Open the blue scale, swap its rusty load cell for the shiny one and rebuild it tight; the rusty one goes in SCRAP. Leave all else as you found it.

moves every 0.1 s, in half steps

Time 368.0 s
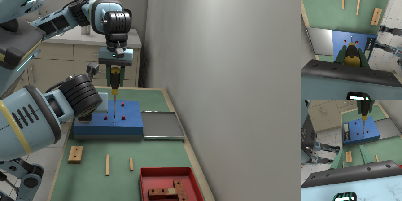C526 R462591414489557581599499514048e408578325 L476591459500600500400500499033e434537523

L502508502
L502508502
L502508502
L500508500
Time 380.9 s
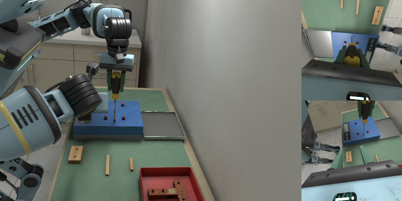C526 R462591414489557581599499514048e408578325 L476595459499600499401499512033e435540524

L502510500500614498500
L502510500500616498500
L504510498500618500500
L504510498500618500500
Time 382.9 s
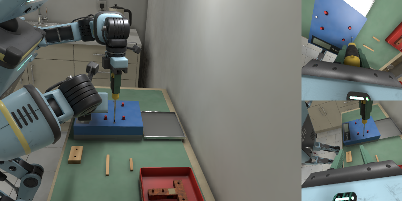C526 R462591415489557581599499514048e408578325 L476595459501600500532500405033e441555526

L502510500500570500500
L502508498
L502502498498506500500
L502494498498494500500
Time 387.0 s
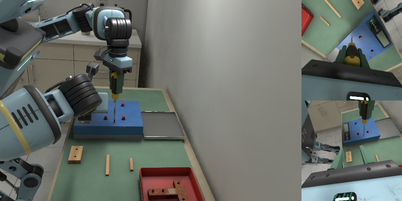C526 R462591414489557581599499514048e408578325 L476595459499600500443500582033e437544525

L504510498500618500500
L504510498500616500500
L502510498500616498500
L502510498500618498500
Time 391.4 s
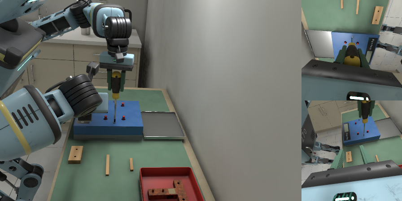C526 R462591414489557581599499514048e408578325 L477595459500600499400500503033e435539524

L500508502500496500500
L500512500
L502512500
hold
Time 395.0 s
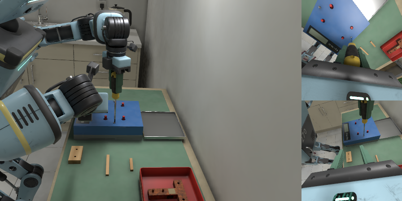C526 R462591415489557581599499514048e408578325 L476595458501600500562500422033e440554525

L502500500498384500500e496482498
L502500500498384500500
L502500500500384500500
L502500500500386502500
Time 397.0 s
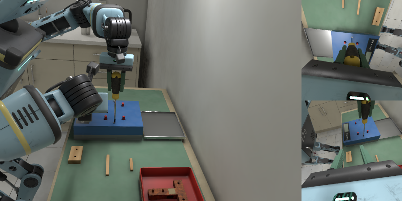C526 R462591414489557581599499514048e408578325 L476595459500600499400500499033e435539524

L502512500
L502512500
hold
hold
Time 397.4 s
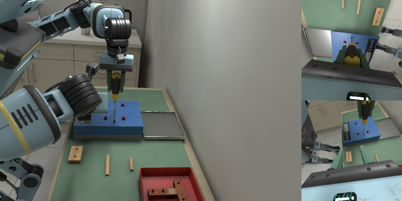C526 R462591415489557581599499514048e408578325 L476596459500600499400500499033e435539525

L504510498500548500500
L504510498500596500500e508516498
L502510498500616498500
L502510498500618498500
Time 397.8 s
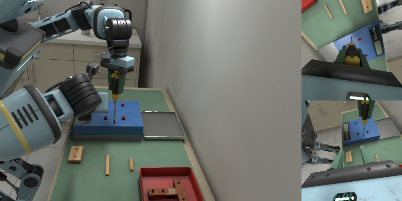C526 R462591414489557581599499514048e408578325 L476596459499600500420499560033e436542524

L502510498500618498500
L504508498500620498500
L504508498500618498500
L504508498500618498500
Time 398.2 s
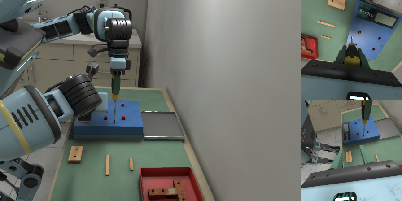C526 R462591414489557581599499514048e408578325 L477596459499600501494499600033e438546524

L502508498500618498500
L502508498498618498500
L502508498498620498500
L502508498498620498500
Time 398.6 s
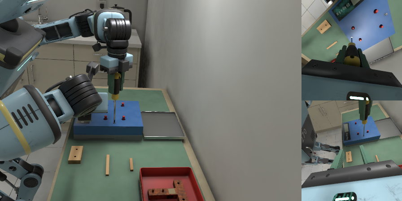C526 R462591415489557581599499514048e408578325 L476596458499600501572500569033e439549524

L502508498500618498500e504510502
L502508498500618498500
L502508498498618498500
L502508500498618498500
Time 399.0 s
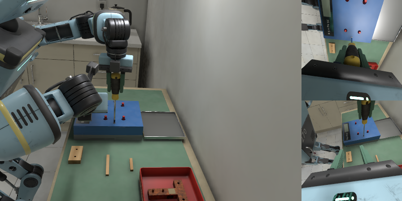C526 R462591414489557581599499514048e408578325 L476596458500600501600500491033e440551524

L502508500498620498500
L502508500498616498500
L502508498498590498500
L502508498500560498500
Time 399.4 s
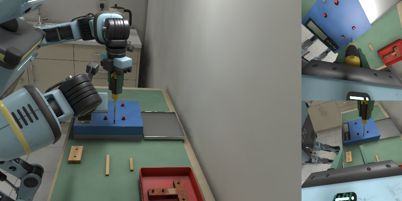C526 R462591415489557581599499514048e408578325 L476596459501600500571500429033e440554525

L502508498500548498500
L502508498498546500500
L502500500500486500500
L500500500500470500500
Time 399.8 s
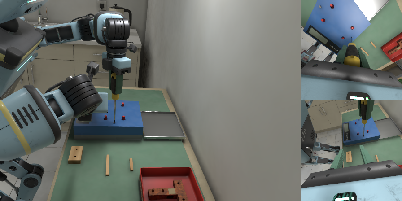C526 R462591415489557581599499514048e408578325 L476596459500600501563500422033e440554525

hold
L500500500
hold
L500494500
L500482500
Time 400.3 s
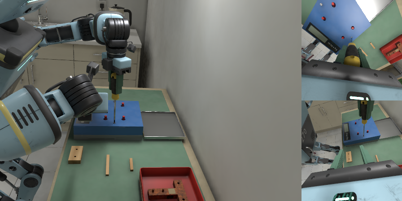C526 R462591414489557581599499514048e408578325 L476595459500600501567500426033e440554525

L500476506500480500500
L497484524500438500500
L496492538500408500500
L496496542498396500500
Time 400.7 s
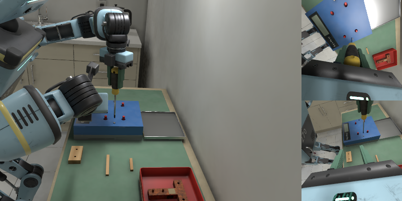C526 R462591414489557581599499514048e408578325 L476592462500600501586500449033e440552529

L494496540498394500500
L494496540498394500500
L496498542500394500500e490482540
L496498542500394500500e486476539
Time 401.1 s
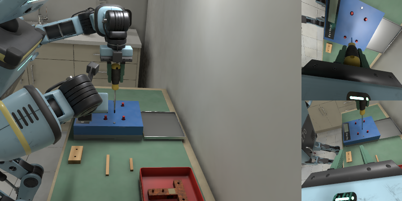C526 R462591414489557581599499514048e408578325 L474591472500600500594499533033e438549538

L494496540498394500500
L494496540498396502500
L496496540500394502500
L496496540500394500500
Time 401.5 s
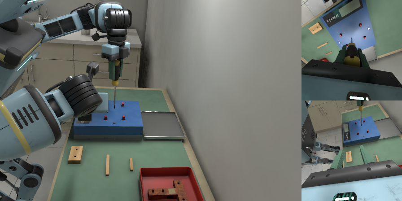C526 R462591415489557581599499514048e408578325 L473591480500600500543500590033e435545547

L496496540500394500500
L496496542498394502500
L494496542498394502500e478478533
L494496540500394500500e476474531
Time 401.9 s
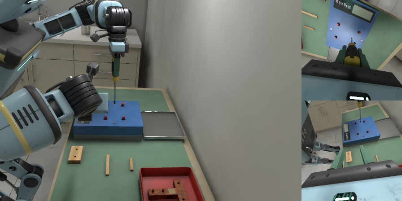C526 R462591414489557581599499514048e408578325 L472590489500600499466501594033e431541555

L494496540500394500500e477476529
L496496540500394502500e477480529
L496498540500396502500e477482527
L496496540500396502500e475478525
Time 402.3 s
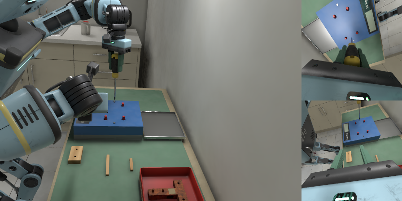C526 R462591414489557581599499514048e408578325 L471590497500600499414500551033e426537561

L496500536500408502500
L497508524500436500500
L497512512500466500500
hold
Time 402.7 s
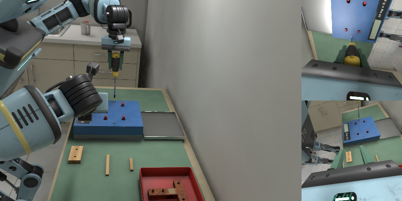C526 R462591415489557581599499514048e408578325 L470591504500600499400500494033e422534564

L500502500500498500500
L500500500
hold
L500500500
L500504500
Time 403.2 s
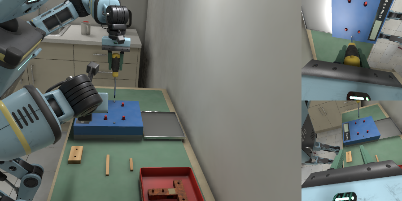C526 R462591414489557581599499514048e408578325 L470591504500600499400500493033e422535564

L500508500
L500508500500498500500
L502508500
L502508500
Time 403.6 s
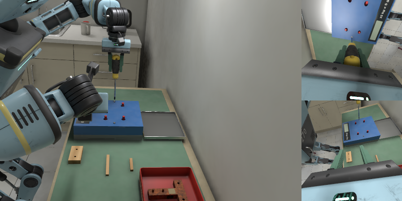C526 R462591414489557581599499514048e408578325 L471593504500600499400500492033e423535565

L500510500
L500510500
L500510500
L500510500
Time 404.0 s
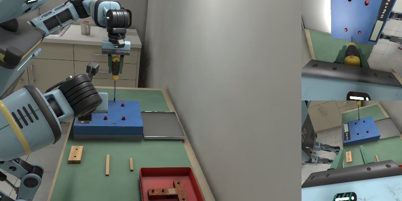C526 R462591414489557581599499514048e408578325 L470595504500600499400500492033e423536565

L500500500
hold
hold
hold
hold
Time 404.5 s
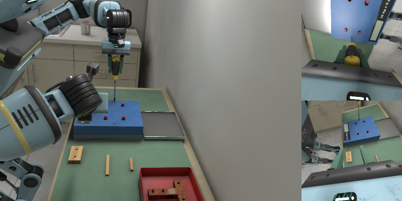C526 R462591414489557581599499514048e408578325 L470595504500600499400500492033e423536565

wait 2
L500502500
L500504500500508500500
L502504500500548500500
L502504500500590500500
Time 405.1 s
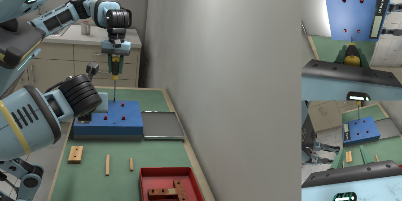C526 R462591414489557581599499514048e408578325 L470595504499600499401500515033e424537565

L502504500500612500500
L500504500500616498500
L500504500500616498500e508520504
L502506500500618500500
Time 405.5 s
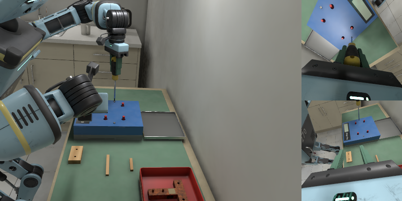C526 R462591414489557581599499514048e408578325 L470595504499600500447500585033e426542566

L502504500500616500500
L502504500500616500500
L500504500500616498500e508520502
L500506500500616498500
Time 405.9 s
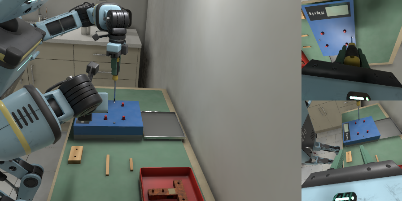C526 R462591414489557581599499514048e408578325 L471595503499600500529500596033e428547567

L500506500500616500500
L502506500500616500500e506516500
L502506500500616500500
L500506500500616498500
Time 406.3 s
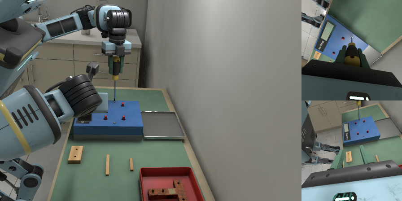C526 R462591414489557581599499514048e408578325 L471595503499600500591501541033e429550567

L500506500500616498500
L500506500500616500500
L502506500502616500500e504514500
L500506500502616500500
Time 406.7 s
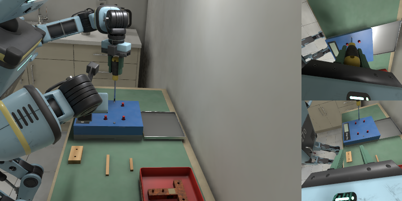C526 R462591414489557581599499514048e408578325 L470595503500600500590500457033e430554567

L500506500500614498500
L500506500500616500500
L502506500500616500500e502512502
L502506500500608500500
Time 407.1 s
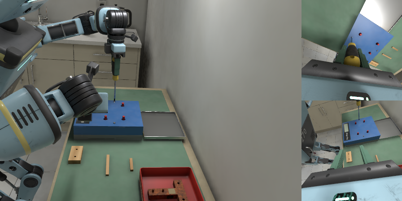C526 R462591414489557581599499514048e408578325 L470595503500600500528500404033e431557567

L500506500500568500500
L500504500500526498500
L500496500
L502488500500492500500e494478500
